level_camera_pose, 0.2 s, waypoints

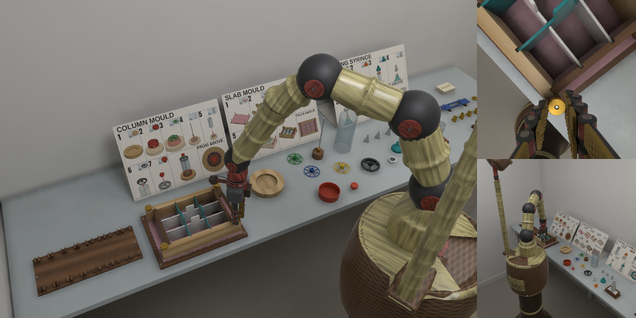R -2 1219 975, 0 100 0, 21 0 98, 23. Base. Camera 1317, 0 69 72, 100 0 0
R500805494500600500521500598023 B500500500

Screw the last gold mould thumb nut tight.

R500805494500600500520500598038
